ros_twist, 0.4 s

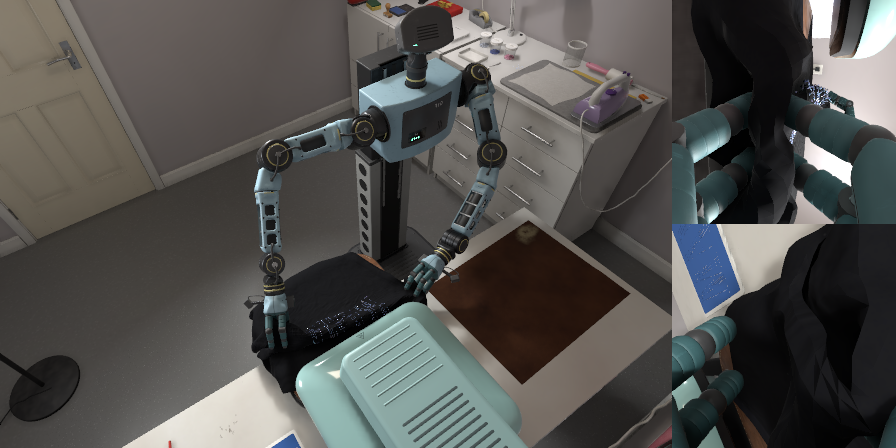R 374 -727 858, 63 -34 -69, -61 33 -72, 52, tips 18 -34 131, 19 34 131, -19 34 131, -19 -34 131. L 448 -303 836, 22 -96 -19, 4 -19 98, 0, tips 18 0 128, 19 -16 129, -19 -18 130, -19 0 128. Camera 995 -825 1991, -59 31 -74, 53 85 -7

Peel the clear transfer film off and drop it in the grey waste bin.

right_twist: {linear: {x: -0.073, y: 0.020, z: -0.001}, angular: {x: 0.00, y: -0.02, z: -0.16}}
right_gripper: {position: 0.052}
right_thumb: {thumb_x: 0.000, thumb_y: 0.000, thumb_z: 0.000}
right_index: {index_x: 0.000, index_y: 0.000, index_z: 0.000}
right_middle: {middle_x: 0.000, middle_y: 0.000, middle_z: 0.000}
right_ring: {ring_x: 0.000, ring_y: 0.000, ring_z: 0.000}
left_twist: {linear: {x: -0.001, y: 0.000, z: 0.001}, angular: {x: 0.00, y: 0.00, z: 0.00}}
left_gripper: {position: 0.000}
left_thumb: {thumb_x: 0.000, thumb_y: 0.000, thumb_z: 0.000}
left_index: {index_x: 0.000, index_y: 0.000, index_z: 0.000}
left_middle: {middle_x: 0.000, middle_y: 0.000, middle_z: 0.000}
left_ring: {ring_x: 0.000, ring_y: 0.000, ring_z: 0.000}
